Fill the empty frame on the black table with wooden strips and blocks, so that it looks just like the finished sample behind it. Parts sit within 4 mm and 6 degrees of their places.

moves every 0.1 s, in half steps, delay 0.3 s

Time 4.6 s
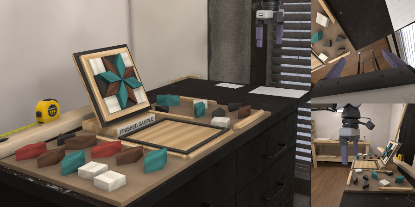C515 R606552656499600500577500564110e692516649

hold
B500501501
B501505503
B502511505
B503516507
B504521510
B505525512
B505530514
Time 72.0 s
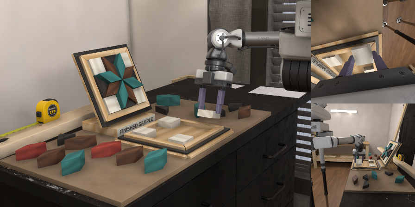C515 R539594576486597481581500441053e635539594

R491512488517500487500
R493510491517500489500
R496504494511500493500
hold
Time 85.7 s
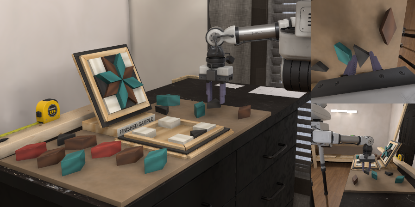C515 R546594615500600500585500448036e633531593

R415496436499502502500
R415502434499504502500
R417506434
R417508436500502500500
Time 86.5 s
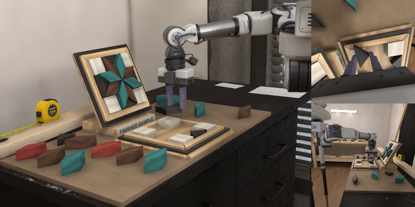C515 R509593587500600500583500444036e598527601

R467510473500504500500
hold
R496500499
hold
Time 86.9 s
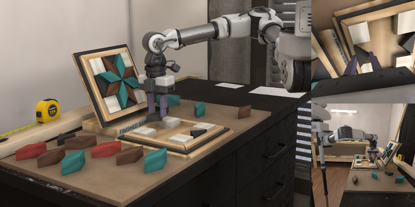C515 R497596578500600500581500441036e583528601

hold
R501520503
R501536503499498502500
R497534503
R497522503
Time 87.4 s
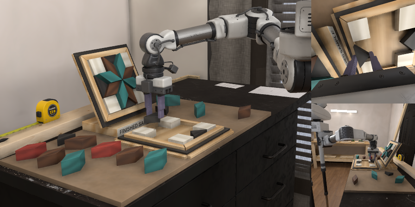C515 R496596578500600500581500441036e582528601

R497514501
R500510500
R500506500
hold
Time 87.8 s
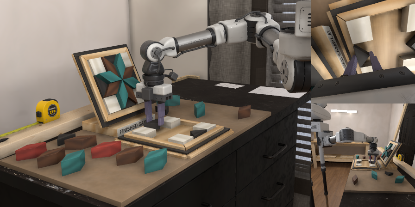C515 R496603578499600500581500442036e582531602

hold
R500502500500500500515
hold
hold
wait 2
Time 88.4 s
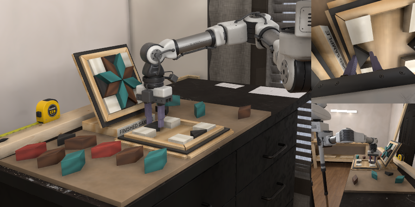C515 R496604578499600500581500442036e582532602

hold
R496488499
R493468495
R481450483
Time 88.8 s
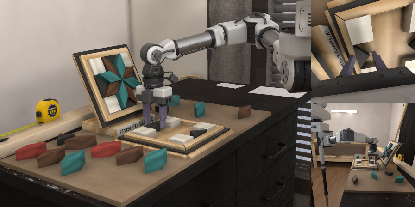C515 R496604578499600500581500442051e582532602

R460442462502502501500
R440446449
R427456444
R420470444500502500500
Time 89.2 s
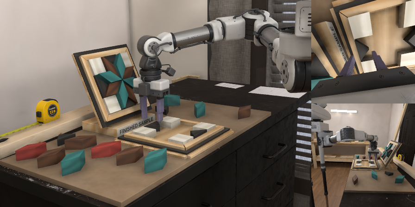C515 R491595574499600500581501441051e577527600

R414478448
R411486453
R406494460
R403502469500502500500
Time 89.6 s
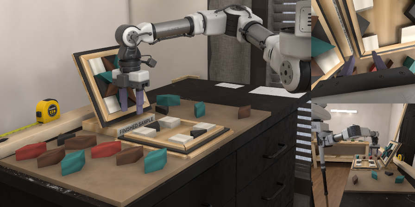C515 R474587562499600500580501440051e559525593

R401508480
R401516492502500501500
R401524505
R402530518
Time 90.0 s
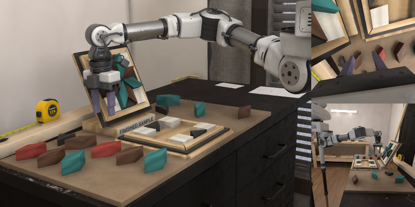C515 R453587555500600500580500439051e539528582

R406534530
R422534534501502503500
R442528532
R465518526
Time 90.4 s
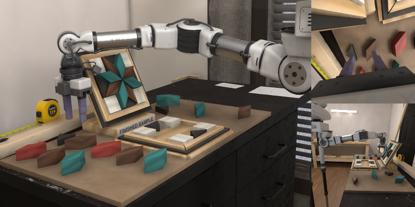C515 R432593558501600500580499440051e522536567

R485510514
hold
hold
hold
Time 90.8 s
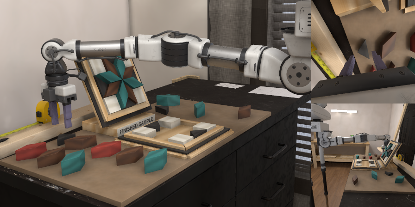C515 R424597563500600500579500439051e514541556

hold
R502524501
R504548501
R502546501
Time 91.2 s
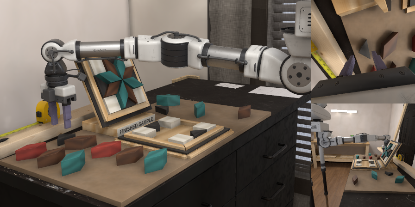C515 R424598563500600500579501439051e514541556

R500528500
R501514498
R500504500
hold
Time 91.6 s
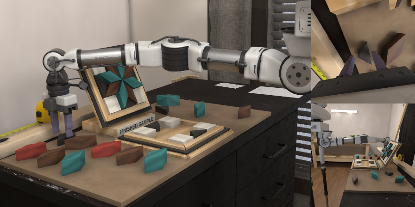C515 R424606563500600500579501439051e515545558

hold
R500500500500500500480
hold
hold
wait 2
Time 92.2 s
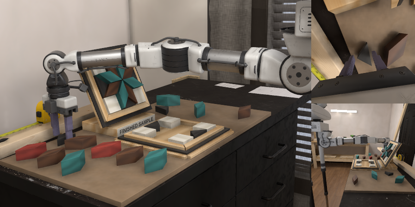C515 R424606563500600500579501439051e515545558

hold
R501496498500498500492
R506482494500496500500
R517464489500492500500
R541448481501484498500
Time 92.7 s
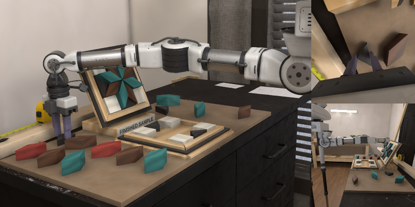C515 R424606563500600500579501439036e515545558

R568440471499474497500
R587442472498468499500
R593450478498466499500
R598458488499464497500
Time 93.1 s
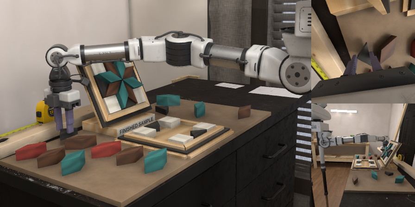C515 R430598560500600501585501447036e522537568

R601466498499464497500
R604476507499464497500
R605484514499462497500
R603490520499462497500
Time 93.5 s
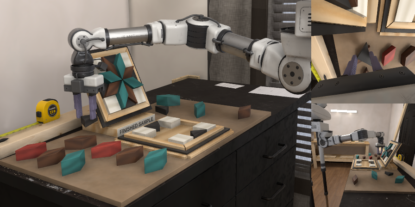C515 R451587556499600501596501471036e539528583

R603498526499462497500
R601504532499464497500
R600510536499464497500
R595514538499462497500
